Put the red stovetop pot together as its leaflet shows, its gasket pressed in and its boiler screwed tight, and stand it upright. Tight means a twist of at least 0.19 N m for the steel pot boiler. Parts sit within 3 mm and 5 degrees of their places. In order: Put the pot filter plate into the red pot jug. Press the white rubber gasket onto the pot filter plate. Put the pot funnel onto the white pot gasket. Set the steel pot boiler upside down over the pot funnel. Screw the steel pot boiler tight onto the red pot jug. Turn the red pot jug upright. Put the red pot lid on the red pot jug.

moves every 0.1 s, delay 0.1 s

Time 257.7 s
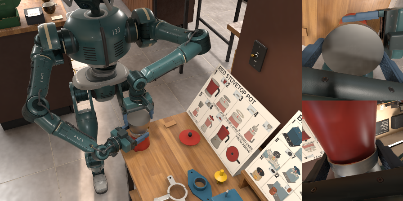C542 R488735469574505567433500574081e389686446 L484722465500600500402500482101e547648503

L500501500500552500500
L500501500500551500500
L500500500500546500500
L500500500500539500500
L500500500500528500500
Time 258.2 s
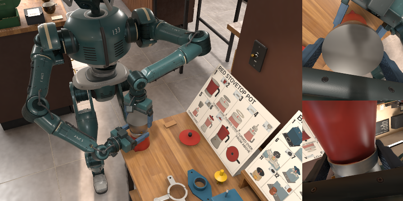C542 R488735469574505567433500574081e389686446 L484722465500600500424500565101e547649503

L500500500500519499510
L500500500500510499500
L500500500500503500500
hold
L500500500500497500500
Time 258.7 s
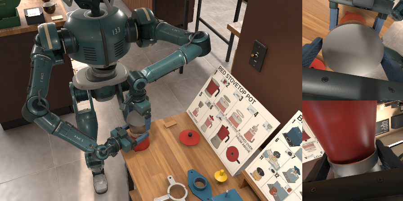C542 R488735469574505567433500574081e389686446 L484722465500600500437500577110e547650503

L500500500500486500500
L500500500500473500500e499495500
L500500500500460500500
L500500500500451500500
L500500500500446500500
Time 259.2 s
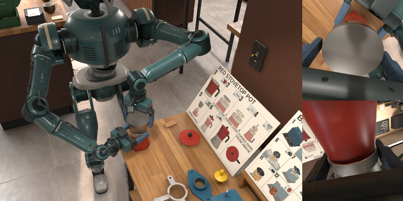C542 R488735469574505567433500574081e389686446 L484722465500600500405500531110e547649503

L500500500500445500500e499495500
L500500500499446500500
L500500500499447500500
L500500500500453501500
L500500499500461501500
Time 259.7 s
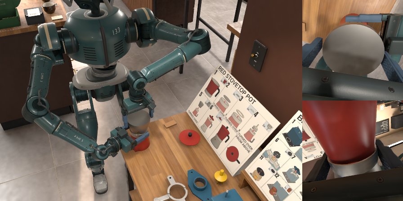C542 R488735469574505567433500574081e389686446 L484722465500600500421500439110e546647503

L500500500500471500500
L500500500500480500500e498496499
L499500500500490500500
hold
L500500500500500500500
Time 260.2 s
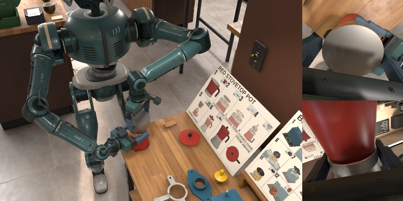C542 R488735469574505567433500574081e390686446 L484722465500600500445500417110e546646503

L500500500500500500495
hold
L500500500500500500495
hold
L500500500500500500495
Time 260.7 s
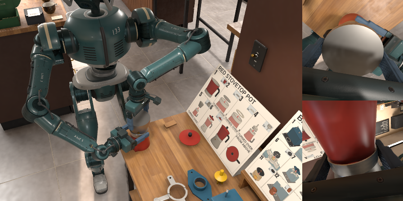C542 R488735469574505567433500574081e389686446 L484722465500600500445500417100e546646503

hold
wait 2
L500500500500514500500
L500500500500529500500
L500500500500542500500
L500500501500548500500
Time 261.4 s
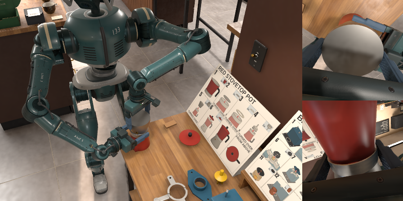C542 R488735469574505567433500574081e389686446 L484722465500600500423500436100e546647503

L500500501500544500500e500502500
L500500500500535500500
L500500500500527500500
L501500500500524499500
L501500500500521499500
